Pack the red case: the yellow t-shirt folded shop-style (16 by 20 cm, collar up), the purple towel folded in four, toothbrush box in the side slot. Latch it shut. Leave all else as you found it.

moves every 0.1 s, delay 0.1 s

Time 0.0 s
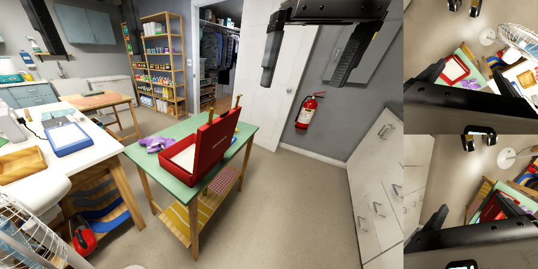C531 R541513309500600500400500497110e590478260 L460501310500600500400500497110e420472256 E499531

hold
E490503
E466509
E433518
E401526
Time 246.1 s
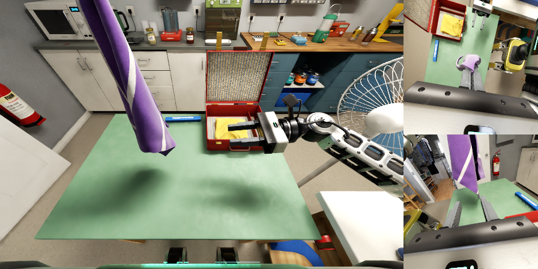C549 R519572312402517504503499600045e617568253 L459500317542591500500500400003e397499280 E500549

hold
hold
hold
hold
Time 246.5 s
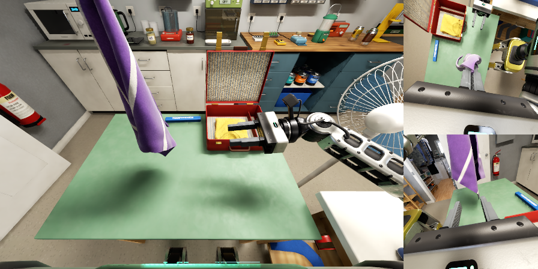C549 R519572312402517504503499600045e617568253 L459500317542591500500500400003e397499280 E500549

hold
hold
hold
hold
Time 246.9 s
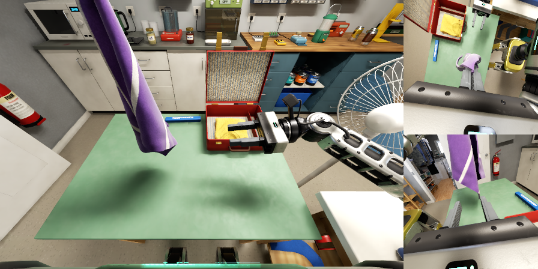C549 R519572312402517504503499600045e617568253 L459500317542591500500500400003e397499280 E500549

hold
hold
hold
hold
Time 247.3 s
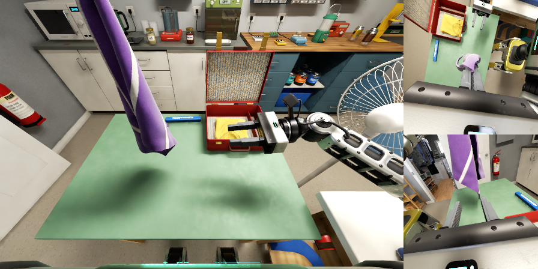C549 R519572312402517504503499600045e617568253 L459500317542591500500500400003e397499280 E500549

hold
hold
hold
hold
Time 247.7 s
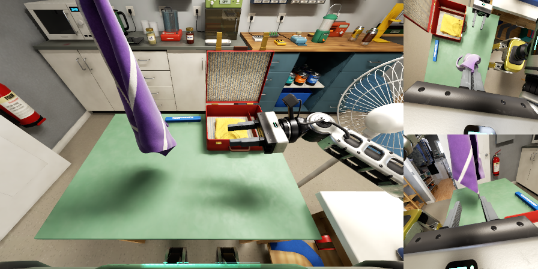C549 R519572312402517504503499600045e617568253 L459500317542591500500500400003e397499280 E500549

hold
hold
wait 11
R495501501500502501492
R489501501500504502500
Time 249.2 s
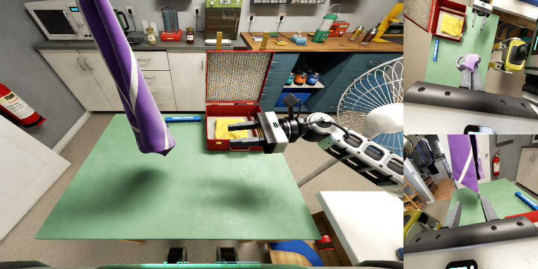C549 R518573312402517505505499600037e616568253 L459500317542591500500500400003e397499280 E500549

R483502502500507502492
R479503503500509503500
R476503504501511503496
R474504505501512504500
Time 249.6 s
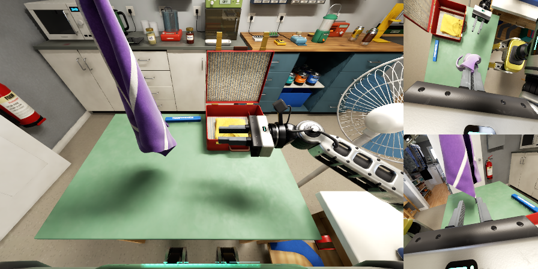C549 R510574313402513515515500599024e615571253 L459500317542591500500500400003e397499280 E500549

R474504506501513504500
R475504506500512504500
R479502505500509503500
R482502503501506502500e494498515
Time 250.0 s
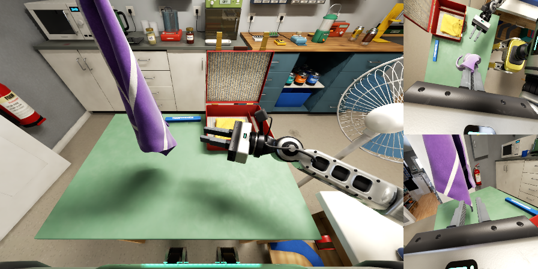C549 R498575316406507534534500594025e610573259 L459500317542591500500500400003e397499280 E500549

R484501502501505502500e487513504
R481502504501506502500
R478504508501508502500
R478505511501509502500
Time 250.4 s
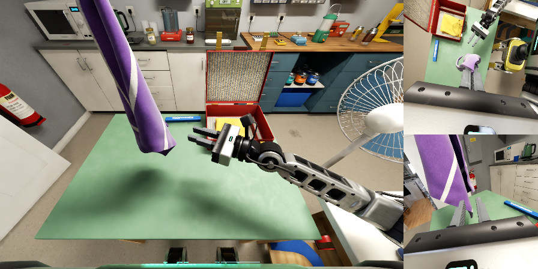C549 R490576317409503541541500591025e604581258 L459500317542591500500500400003e397499280 E500549

R480505511501509502500
R483504509501507501500
R487503507500505501500
R493502505500503501500
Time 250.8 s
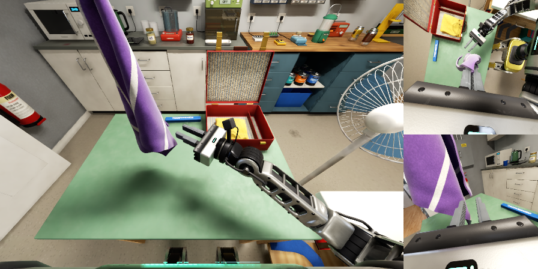C549 R482578322414501551551500586025e585596251 L459500317542591500500500400003e397499280 E500549

hold
R500500500
hold
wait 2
R498500501
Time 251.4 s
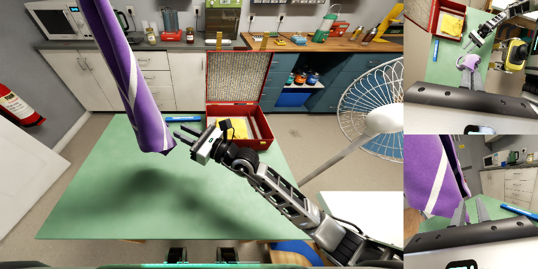C549 R481578323415500553553500585025e581598249 L459500317542591500500500400003e397499280 E500549

R496500502
R494500503
R492500504
R490500505
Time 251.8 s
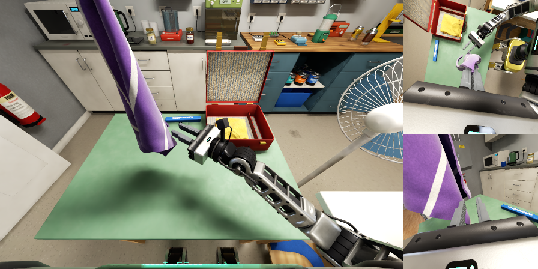C549 R479578324415500553553500585025e579599250 L459500317542591500500500400003e397499280 E500549

R490500506
R490499506
R490500506
R490500506
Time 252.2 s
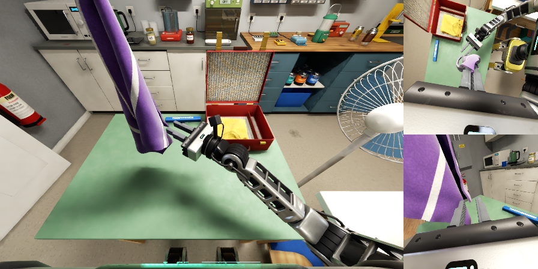C549 R474578327415500553553500585025e573600253 L459500317542591500500500400003e397499280 E500549

R491500506
R491499506
R492500505
R494500504
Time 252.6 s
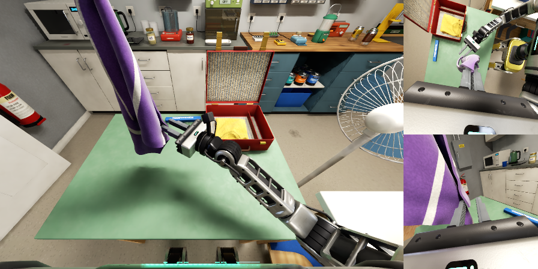C549 R470578329415500553553500585025e570600255 L459500317542591500500500400003e397499280 E500549

R496500503
hold
R499500500
hold
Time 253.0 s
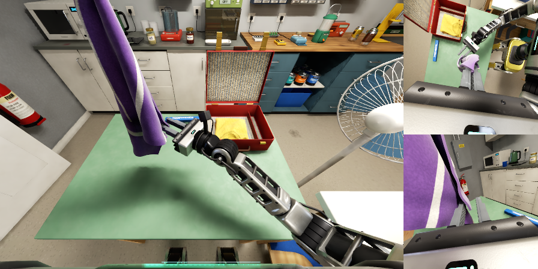C549 R469578330415500553553500585025e568600256 L459500317542591500500500400003e397499280 E500549

hold
hold
hold
hold
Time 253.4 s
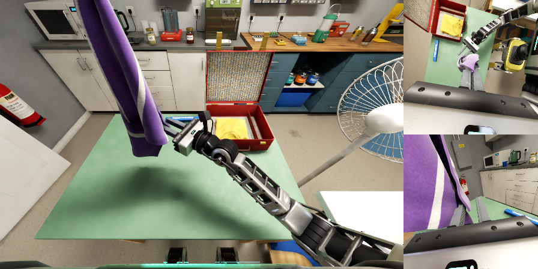C549 R469578330415500553553500585025e567600256 L459500317542591500500500400003e397499280 E500549

hold
hold
hold
hold
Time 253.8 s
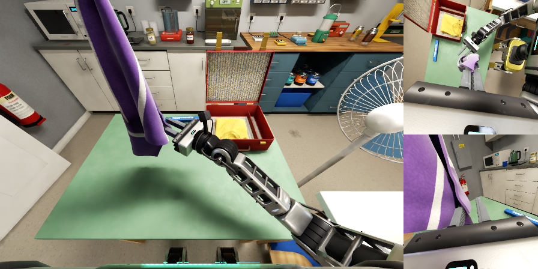C549 R469578330415500553553500585025e567600256 L459500317542591500500500400003e397499280 E500549

hold
hold
hold
hold
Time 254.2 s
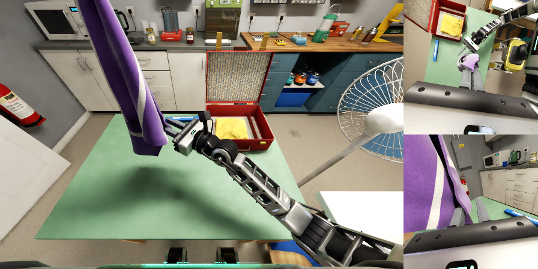C549 R469578330415500553553500585025e567600256 L459500317542591500500500400003e397499280 E500549

hold
hold
R500500500501500500476
hold
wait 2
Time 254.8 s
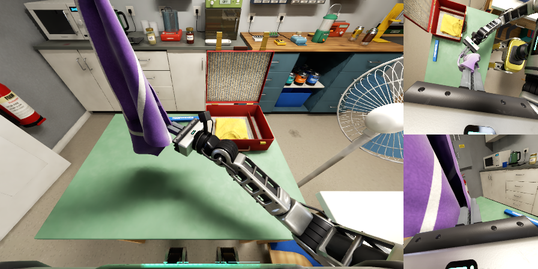C549 R469578330415499553553500585003e568600256 L459500317542591500500500400003e397499280 E500549

hold
hold
hold
hold
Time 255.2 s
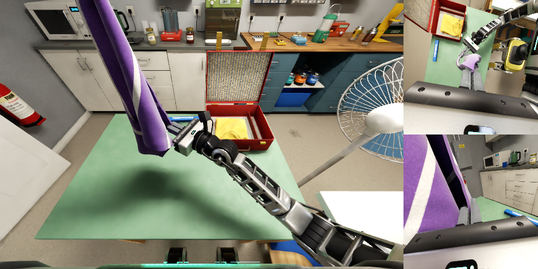C549 R469578330415499553553500585003e568600256 L459500317542591500500500400003e397499280 E500549

hold
hold
hold
hold
